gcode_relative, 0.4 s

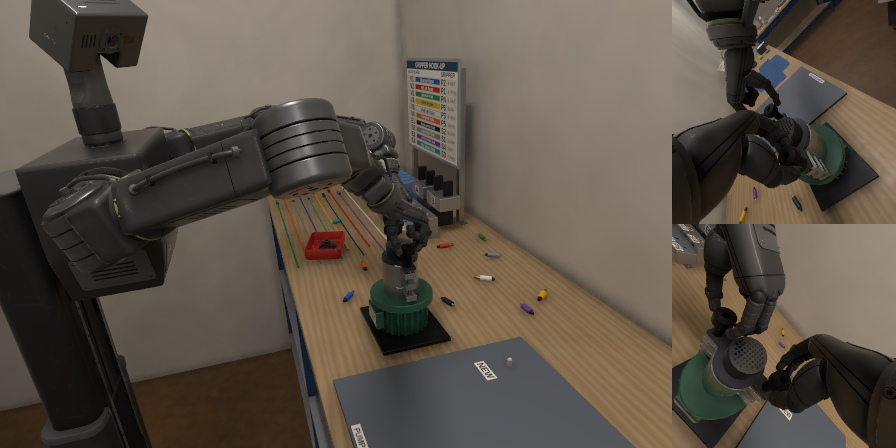R 562 -57 220, -1 -1 -100, 98 18 -1, 26, tips 11 21 104, 20 59 105, 5 59 105, -8 33 49, -18 33 45. L 564 51 220, 0 1 -100, -2 100 1, 26, tips 12 -20 105, 21 -60 105, 5 -58 105, -8 -33 50, -18 -33 45. Base. Camera 285 -818 604, 17 91 -37, 97 -22 -9

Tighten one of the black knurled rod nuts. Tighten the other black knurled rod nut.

T1 G91 G1 X0.1 Y-0.3 Z0.0 A0.0 B0.1 C41.9 S37.1
T1 M100 (thumb) 0.8 -5.5 -0.1
T1 M100 (index) 0.0 3.4 0.0
T1 M100 (middle) 0.0 4.9 1.1
T1 M100 (ring) 0.1 -0.1 4.4
T1 M100 (little) -0.3 -0.2 3.6
T2 G91 G1 X0.0 Y0.9 Z0.1 A0.0 B0.1 C34.5 S37.6
T2 M100 (thumb) 0.2 7.0 0.0
T2 M100 (index) -0.6 -3.8 0.0
T2 M100 (middle) 0.0 -5.1 0.1
T2 M100 (ring) 0.1 0.1 2.4
T2 M100 (little) -0.9 0.5 3.6
